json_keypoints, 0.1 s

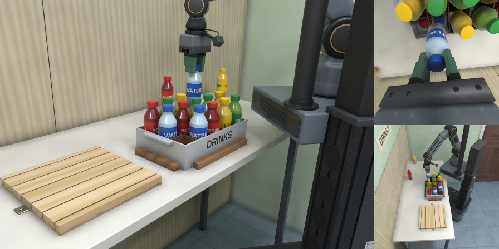R 211 387 223, 1 0 -100, -61 80 0, 29. Base. Camera -778 630 388, 92 -21 -33, -21 -98 4
{"arm": {"points": [209.9, 386.9, 342.6, 225.8, 367.6, 222.7, 196.1, 406.5, 222.5]}, "base": [0.0, 0.0, 0.000]}

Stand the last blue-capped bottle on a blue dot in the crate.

{"arm": {"points": [197.2, 390.2, 339.5, 204.0, 382.3, 219.5, 191.7, 398.5, 219.4]}, "base": [0.2, 0.0, 0.000]}
